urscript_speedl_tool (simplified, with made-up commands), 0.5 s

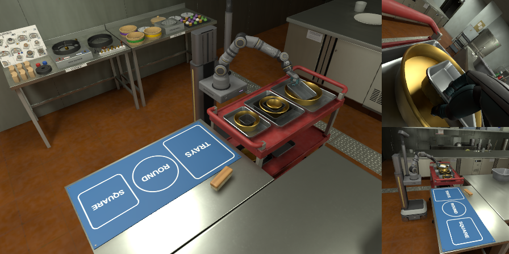R 686 1077 1642, 8 99 -11, 57 -14 -81, 0, tips 14 24 106, 17 35 96, 4 35 92. Base. Camera 1990, -3 66 75, 100 5 0

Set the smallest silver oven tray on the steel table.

speedl(in_tool([0.000, 0.030, -0.182, -0.10, 0.00, 0.00]), a=5)
rq_move(255)
set_thumb([0.000, 0.000, 0.000])
set_index([0.000, 0.000, 0.000])
set_middle([0.000, -0.001, -0.002])
set_base([0.000, 0.000, 0.000])
